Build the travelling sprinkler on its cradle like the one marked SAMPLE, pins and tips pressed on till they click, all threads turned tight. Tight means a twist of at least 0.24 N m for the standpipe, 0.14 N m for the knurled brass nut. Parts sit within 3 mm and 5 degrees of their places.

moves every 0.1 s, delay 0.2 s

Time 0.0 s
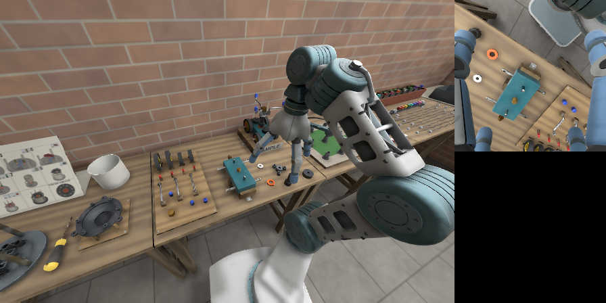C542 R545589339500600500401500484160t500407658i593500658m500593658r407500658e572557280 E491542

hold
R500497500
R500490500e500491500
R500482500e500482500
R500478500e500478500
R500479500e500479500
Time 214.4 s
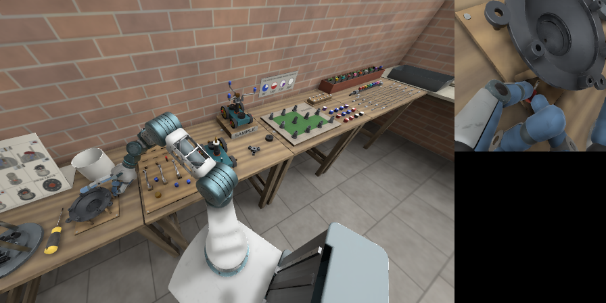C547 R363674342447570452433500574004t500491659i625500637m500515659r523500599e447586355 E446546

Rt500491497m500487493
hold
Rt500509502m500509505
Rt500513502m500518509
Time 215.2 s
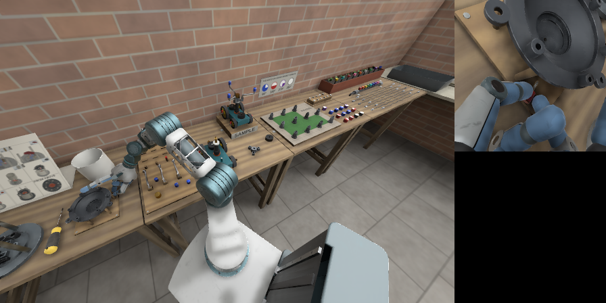C547 R363674343447570453434500575008t500492657i625500637m500519661r523500599e447586355 E446546

R500502503500505499500m500491496
R500501501m500495498
hold
R500500500t500502499
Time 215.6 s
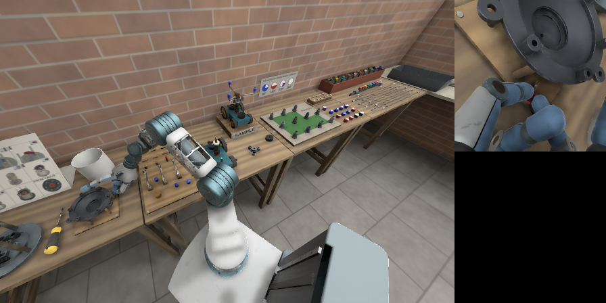C547 R363674344444570456438500579005t500492657i625500637m500516659r523500599e448585354 E446546

hold
hold
hold
hold
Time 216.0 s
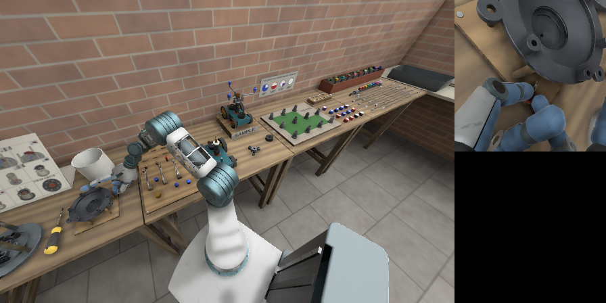C547 R363674344444571456438500579005t500492657i625500637m500516659r523500599e448585354 E446546

R500501500500501500500
R499502502500504500500
R499502504500507500500
R500502505501508500500
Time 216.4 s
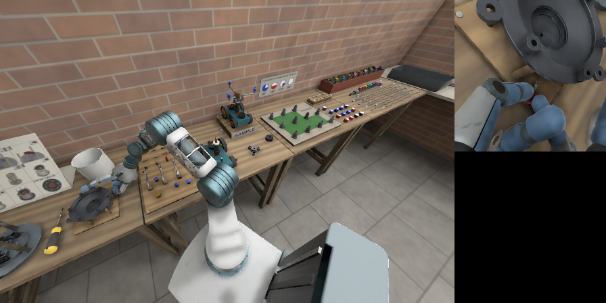C547 R363674344444570457439500579004t500492657i625500637m500516659r523500599e448584354 E446546

R500502506501508500500m500496498
Rm500495498
Rm500495497
Rm500495497
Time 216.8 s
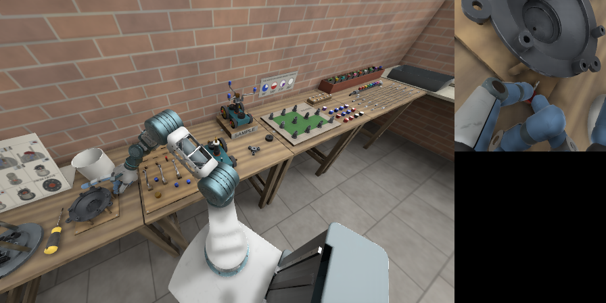C547 R363674345439570463448500585005t500492657i625500637m500515659r523500599e449582352 E446546

Rm500495497
hold
R501502502
hold
R502501502
R503501502
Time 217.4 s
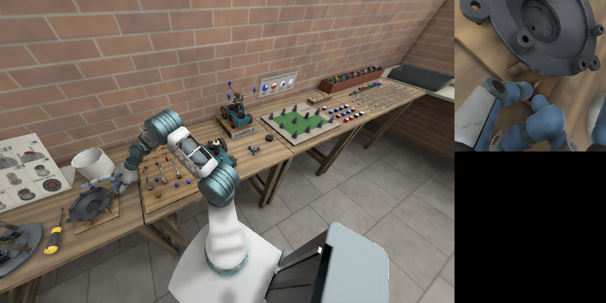C547 R363674345439570463448500585004t500491657i625500637m500514658r523500599e450582352 E446546

hold
R502501501
Rm500495497
Rm500494497
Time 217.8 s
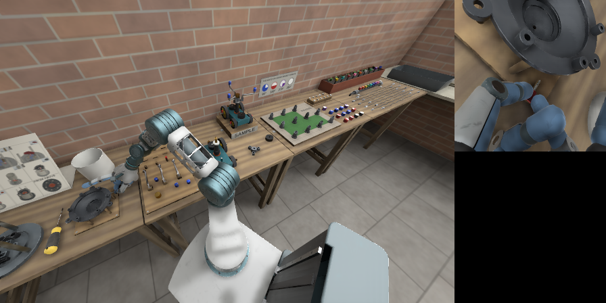C547 R364674345439570463448500585004t500491657i625500637m500514658r523500599e450581352 E446546

hold
hold
Rt500491500m500509500
Rt500486499
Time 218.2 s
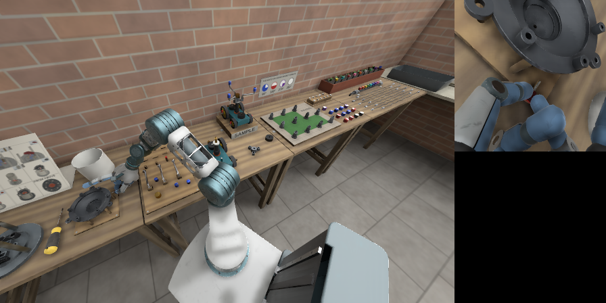C547 R364674345439571463448500585003t500491657i625500637m500514657r523500599e451581352 E446546

Rt500487498m500509499
Rt500495500m500507500
Rt500503501m500502500
Rt500505501m500500501
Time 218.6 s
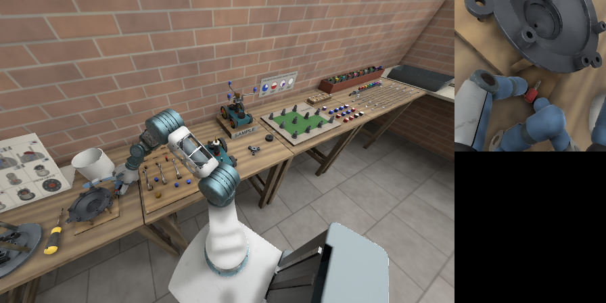C547 R364675345439571463448500585019t500482657i625500637m500520657r523500599e451581352 E446546

Rt500505501
hold
Rm500499500
hold
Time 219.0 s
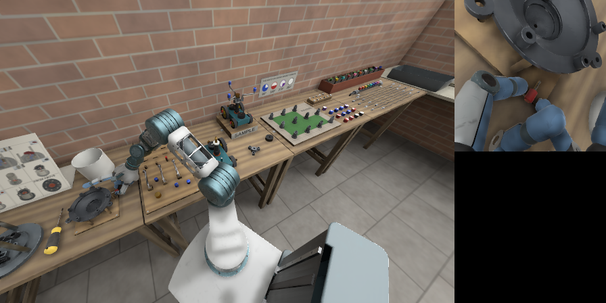C547 R364674345439571463448500585021t500483657i625500637m500523657r523500599e451581352 E446546

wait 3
R501500501500502500500
R502500502500503500500
R502501501t500500499
R501501501500501500500
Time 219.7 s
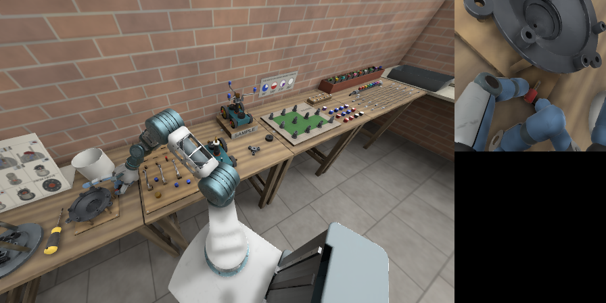C547 R364674346439571464449500586019t500484658i625500637m500522657r523500599e451581352 E446546

R501501500500501500500
R501502500
hold
hold
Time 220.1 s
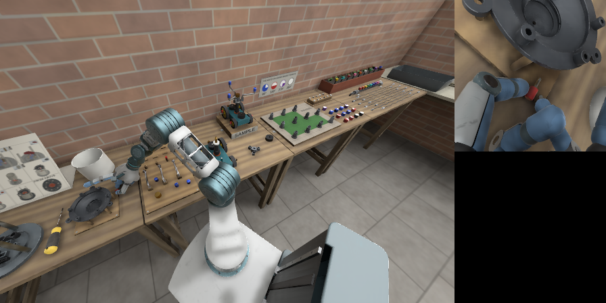C547 R365675346438571466451500587019t500484657i625500637m500522657r523500599e451581351 E446546

R500500500500499500500m500499501
R500500500500498499500t500500501
R499500501499498499500
R498500500
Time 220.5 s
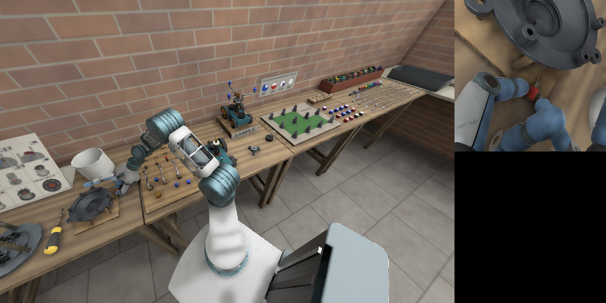C547 R365675346438570465450499587019t500484657i625500637m500522658r523500599e451581351 E446546

R497500500m500501500
R497500500m500502500
R497500500m500503499
Rm500504499
